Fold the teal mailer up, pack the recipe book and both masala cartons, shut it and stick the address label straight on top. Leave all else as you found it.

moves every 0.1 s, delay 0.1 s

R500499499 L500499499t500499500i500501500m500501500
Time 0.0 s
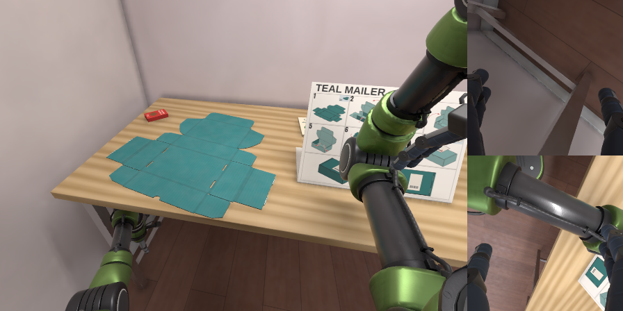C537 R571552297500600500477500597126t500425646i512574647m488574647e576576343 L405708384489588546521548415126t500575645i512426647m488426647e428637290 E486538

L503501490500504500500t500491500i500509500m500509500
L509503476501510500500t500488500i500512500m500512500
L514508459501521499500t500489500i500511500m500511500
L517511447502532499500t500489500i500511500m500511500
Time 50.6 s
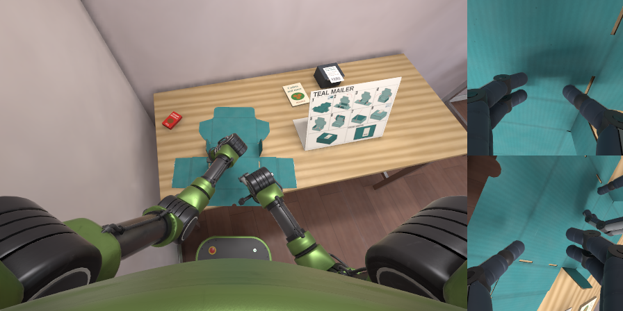C564 R515720322473584547448446566049t500466646i512533647m488533646e565653231 L486733355505599516400505498042t500530646i512471647m488471647e461649275 E500564

R490527467502514505500 L500516498
R494529482501509504500
R497529493500505503500 Lt500502501
R498524499 Lt500502502i500498501
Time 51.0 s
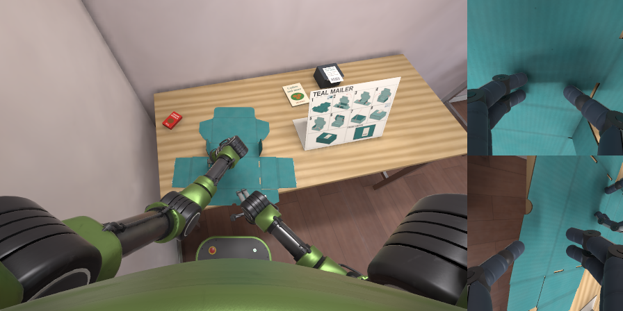C564 R511728308478580556467440573049t500466646i512533647m488533646e572651229 L486737356503598517400504497044t500531644i512471646m488469647e462648279 E500564

R499519501 L498515498i500497501
Lt500502502
R499505502500500500500 Lt500503503
Li500496502
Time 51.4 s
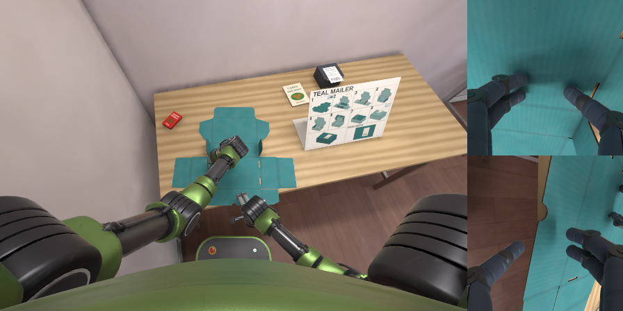C564 R510736307478580556471440574049t500466646i512533647m488533646e572651229 L487737356503599517400503497044t500531644i512470645m488469647e463648279 E500564

hold
Lt500504503
R500500501
R501502506 Li500495502
R502505513 Lt500505503
R502505519
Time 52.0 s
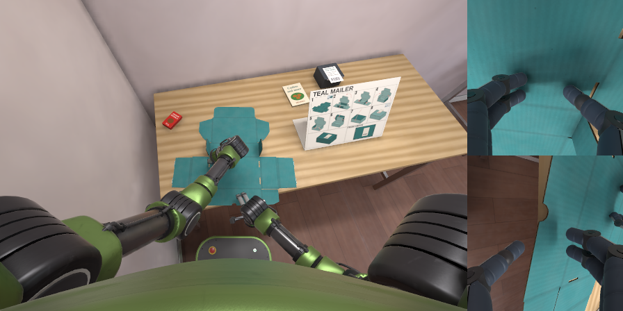C564 R510737307478580556471439574049t500466646i512533647m488533646e571651230 L486736356502599517400503497044t500531645i512470646m488469647e463647279 E500564

R501502520 Li500494502
R500495516 Lt500506502
R500486510
R499478506 Li500493502
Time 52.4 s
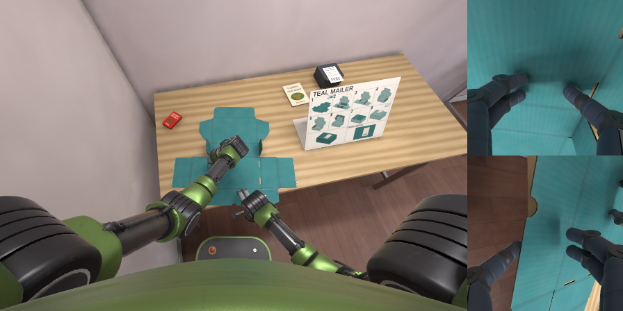C564 R511738312478580556471439574050t500466646i512533647m488533646e568652232 L486736356502599517400503497044t500531645i512470646m488469647e463647279 E500564

R500473506
R499469510501498500500t500503500 Lt500507502
R499466515503494501500 Li500492502
R499467521504490502500t500505499
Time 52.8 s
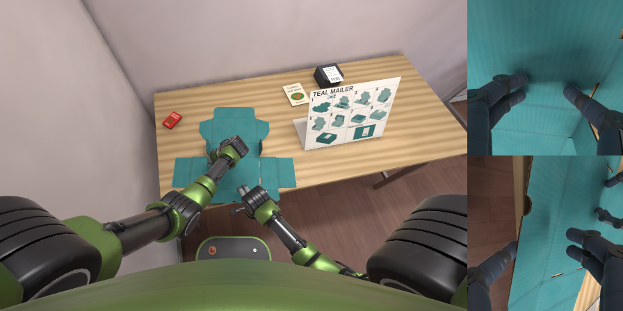C564 R511731314478580556471439574053t500463646i512533647m488533646e568652230 L487736356502599517400503497044t500531645i512471646m488469647e463647279 E500564

R499470527505487503500t500506499 Li500491503
R499475532506486503500t500507499
R499481537506486503500t500508499 L498516498t500507503
R502489539507487504500 Lt500507503i500490502
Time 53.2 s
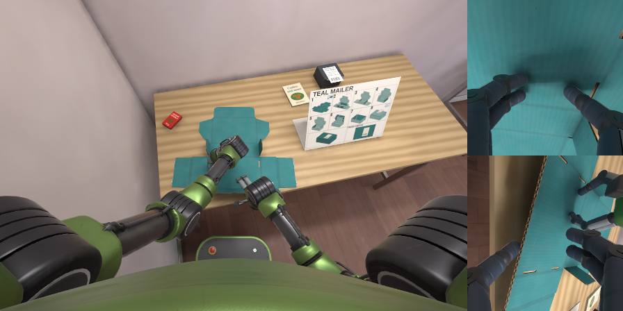C564 R511720320469576557465435567054t500462646i512533647m488533646e566652229 L487736356503599517400503497044t500531645i512471646m488469647e463647279 E500564

R506495541509487506500t500509498 Li500489502
R510502538509488505500 Lt500508502
R511509533505489503500t500507499 Li500488502
R509512525502491501500
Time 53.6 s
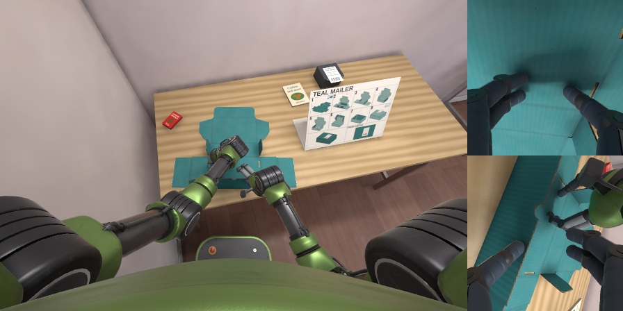C564 R512716334455568558458427554049t500467645i512533647m488533646e561653233 L487736356503599517400503497044t500531646i512471647m488469647e463647279 E500564

R506511517500494500500 Lt500509502i500488501
R500503503500500500500t500501500 Li500487501
R494492489501506500500t500499500
R489487474501511500500t500497501 Lt500509502
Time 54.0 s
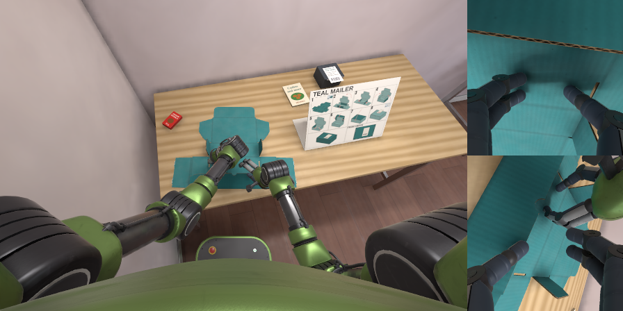C564 R514719339450567555455425549044t500472644i512533647m488533646e558654237 L487736356503599517400503497045t500531646i512469647m488469647e463647279 E500564

R488488465500514499500t500496501
R494491460497515498500t500488501i500507500m500507500 Lt500509502
R504491458494514496500t500483501i500510500m500510501 Li500492501
R520492458493508496500t500483500m500509500
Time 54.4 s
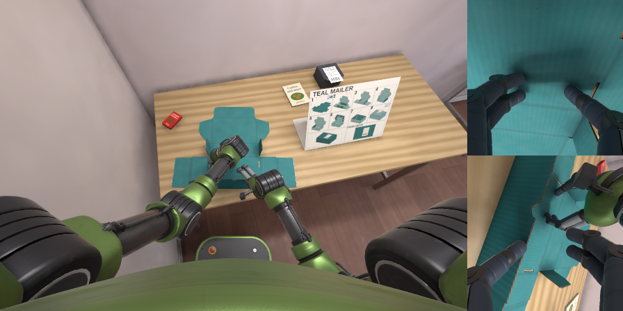C564 R511715329459567562462426555049t500467645i512534647m488534646e564652228 L487736356502599517400503497047t500532646i512467647m488469647e463647279 E500564

R537494459493499497500t500491500 Li500493502
R546496464496485498500t500499500 Li500494502
R545496473498471500500t500503500m500501500
R539495482500460501500 Lt500509502i500494502
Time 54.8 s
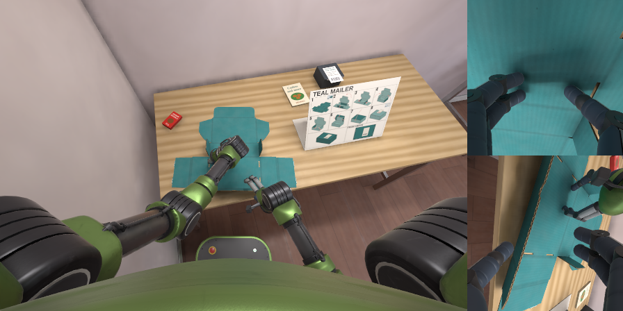C564 R521712315463573557460431561072t500453646i512542647m488542646e568648216 L487736356503599517400503497047t500532645i512467647m488469647e462647279 E500564

R533495489501454502500 Li500494502
R528498494502451502500
R526504497502450502500 Li500495501
R522516502501458502500 Lt500508502
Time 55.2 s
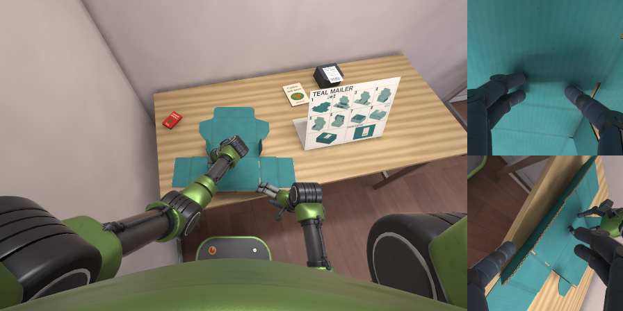C564 R533711309438571533438430535070t500455646i512543647m488543646e554647212 L487736356503599517400504497047t500532645i512467647m488469647e463647280 E500564

R517534510501475501500
R510542518500495501500 Li500496501
R505535524500512500500
R501521523500518500500
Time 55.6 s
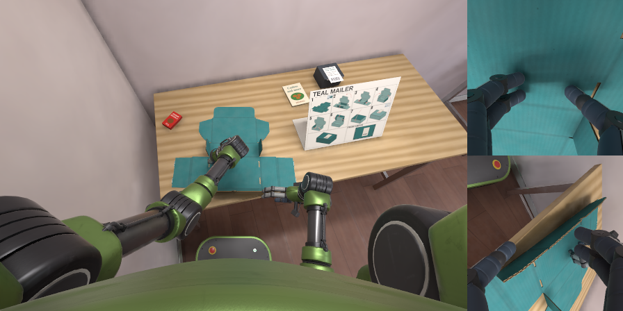C564 R539719310429569511432428511070t500455646i512543647m488543646e550651223 L487736356503599517400503497047t500533645i512467647m488469647e462647279 E500564

R500509516500515499500 Li500497501
hold
hold
Li500498501
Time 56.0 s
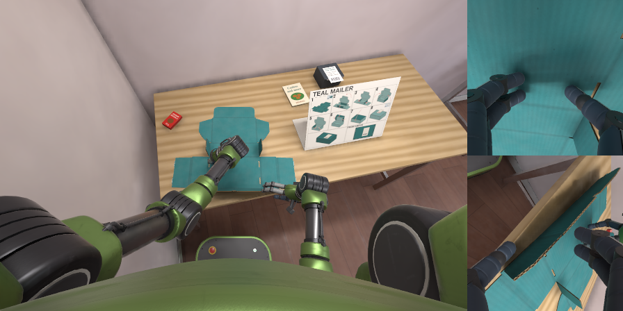C564 R540724316431569523434428522070t500455646i512543647m488543646e550652226 L487736356503599517400503497047t500533645i512467647m488469647e462647279 E500564

R499501502
R499500504 Lt500507502
R500497515500498500500
R501492528500497500500 Li500499502
R498490539500494499500
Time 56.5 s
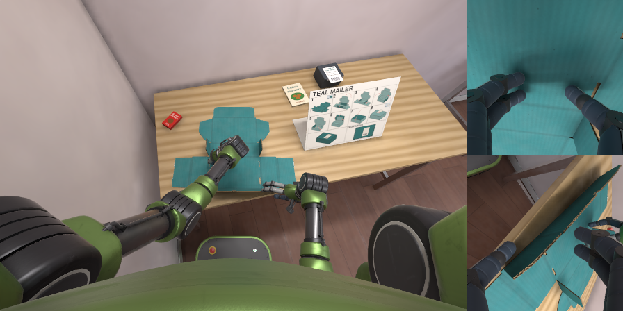C564 R540724317432569523434428522070t500455646i512543647m488543646e551652227 L487736356503599517400503497047t500533645i512468647m488469647e462647279 E500564

R493490542499491499500
R485492540499488499500 Li500499501
R477493537500487499500t500501500 Lt500506503
R469495529500487499500 Li500499501
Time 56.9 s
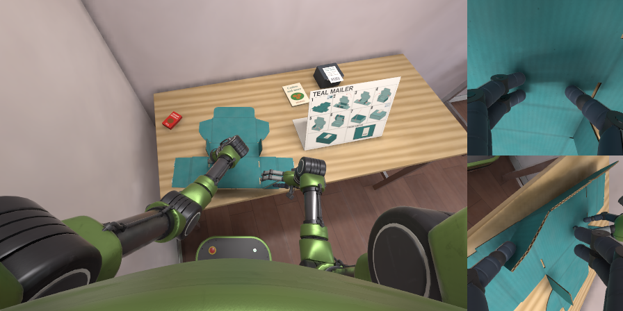C564 R539721328431570518432428517070t500455646i512543647m488543646e553654240 L487736356503599517400504497047t500533645i512468647m488469647e462647279 E500564

R463497521500487499500 Li500500501
R459498510500487501500 Lt500506502
R457499500500487502500
R459502490500487503500
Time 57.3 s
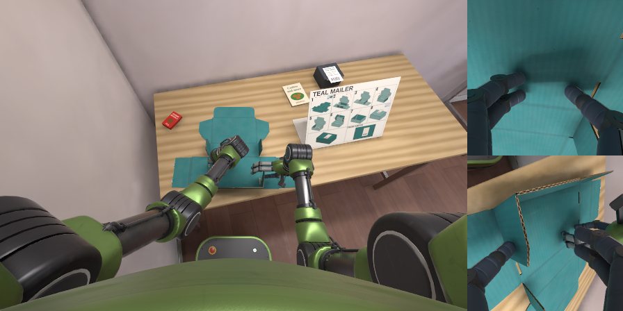C564 R528719336429571506430429505070t500455646i512543647m488543646e555654250 L487736356502599517400503497047t500533646i512468647m488469647e462647279 E500564

R463505483500487503500 Li500501500
R470508478500489503500 Lt500505502
R478510477500490503500
R486508483t500501500 Li500502500
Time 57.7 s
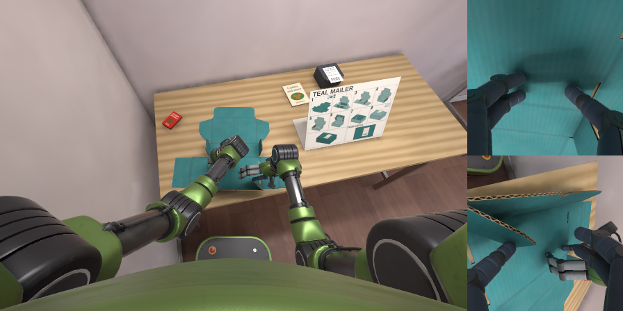C564 R515720331427568495432427495070t500456646i512543647m488543646e554655249 L487736356502599517400503497047t500533646i512468647m488469647e463647279 E500564

hold
R505498507499503500500t500501500
R516490520500508498500t500501500
R527478520500512497500 Li500503500
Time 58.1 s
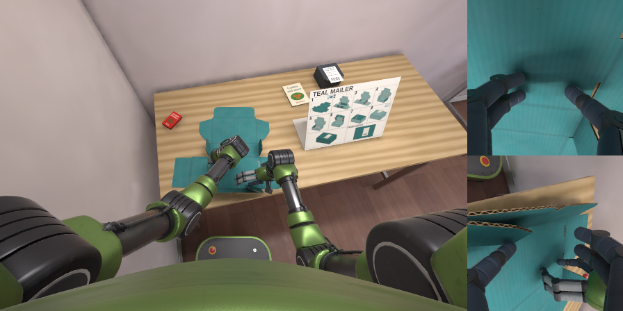C564 R512722327426567492433426492069t500456646i512543647m488543646e555655247 L487736356502599517400503497047t500532646i512468647m488469647e463647279 E500564

R532467510500513497500
R533461496499512497500 Lt500505501i500504500
R532460488499510497500t500504500i500497500m500497500
R532471493499506497500t500505500i500495500m500495500
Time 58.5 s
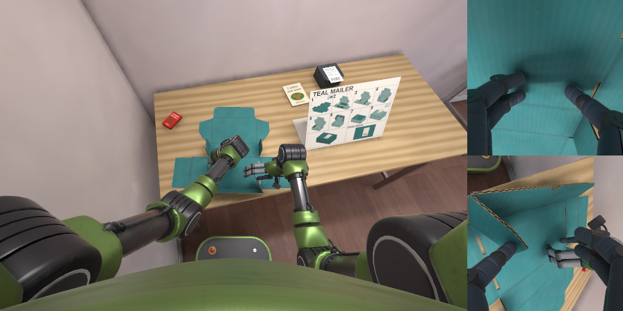C564 R522712331428569502431428501069t500457646i512543647m488543646e555654245 L487736356502599517400503497047t500533646i512468647m488469647e463647279 E500564

R534483505500502497500t500505500m500495500 Lt500504502
R540499518500499496500t500505500i500495500m500495500 Lt500503502i500502501
R547510525500498495500t500505500i500495500m500495500 Lt500497500i500504500m500503500
R552519528499498495500i500495500m500495500 Lt500493499i500506499m500506499
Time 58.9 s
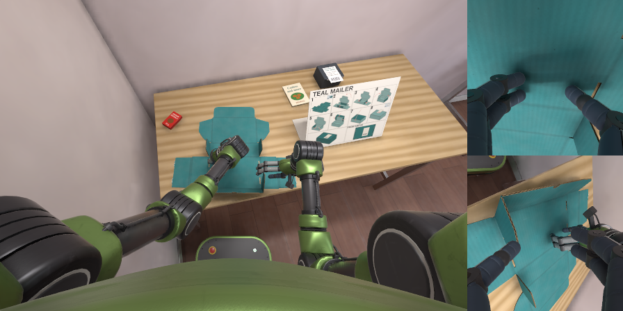C564 R534705331431572506428430505059t500462646i512538647m488538647e554654244 L487736356503599517400503497047t500533645i512468646m488469647e463647279 E500564

R553523528499497495500i500498500m500498500
R553525527499497494500i500498500m500498500 Lm500503499
R552527527500497494500t500504500i500498500m500498500 Lt500495500
R551530526500498494500t500501500 Li500508500
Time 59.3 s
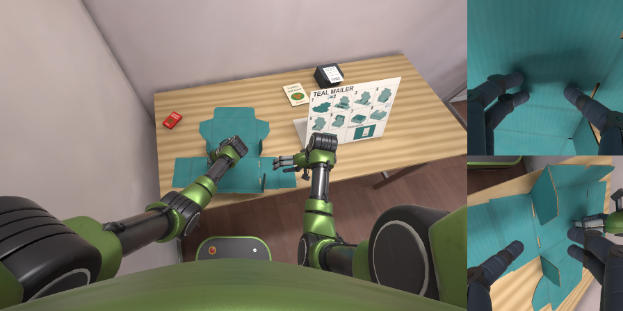C564 R550710338434575503425434503052t500465646i512534647m488535647e557654255 L487737356503599517400504497044t500531644i512466646m488474646e462648279 E500564

R548533525500498495500i500499500m500499500
R536536519500499496500
R522538513500499497500t500499500
R508535507 Lt500494500m500501500
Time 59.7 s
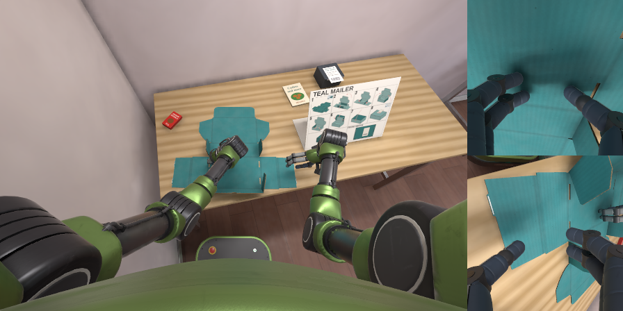C564 R568722347438578501422438501049t500467646i512533647m488533647e561652267 L486737356504599517400504497044t500531644i512466646m488474646e462648279 E500564

R501528503500500498500 Li500509500
R498517501
hold
hold
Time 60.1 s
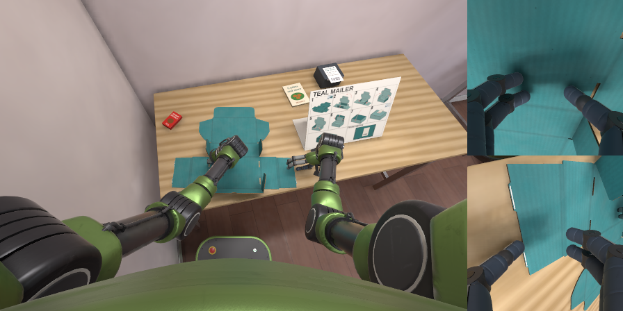C564 R571732349439579501421439501050t500466646i512533647m488533647e563651271 L486737356504599516400504497044t500531643i512466646m488475646e462648278 E500564

hold
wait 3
R499502502 Lt500495501i500508500
R499502503 Lm500499500
hold
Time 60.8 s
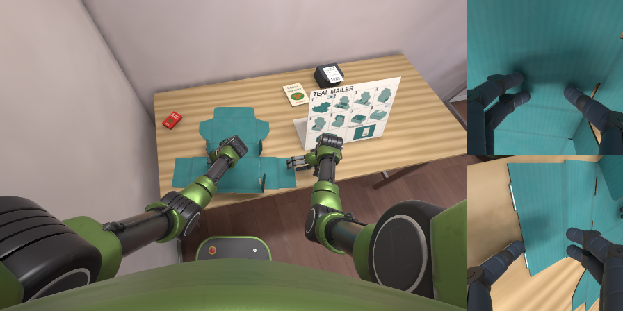C564 R570733349440580501420440501050t500466646i512533647m488533647e563651271 L486737356504599517400504497044t500531643i512466646m488475646e462648279 E500564

hold
hold
R492502500t500498500
R486503499
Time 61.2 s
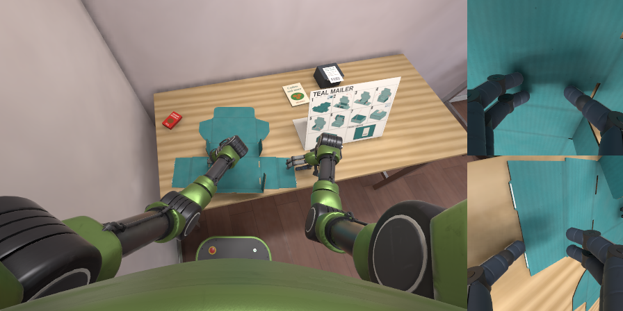C564 R570733349440580501420440501049t500467645i512533647m488533647e563651272 L486737356503599517400504497044t500531644i512466646m488474646e462648279 E500564

R484503499
R487502499
R489498499t500499501
R489493499
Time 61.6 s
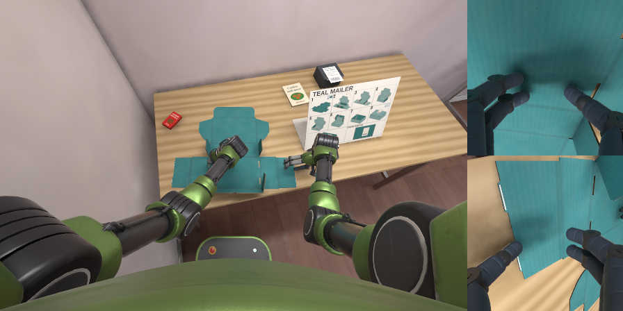C564 R567732349441581501419441501053t500463645i512533647m488533647e562651271 L486737356503599517400504497044t500532644i512466646m488474646e462648279 E500564

R488488500t500503501
R487483500t500506500
R485478500t500510500
R482476500t500514499
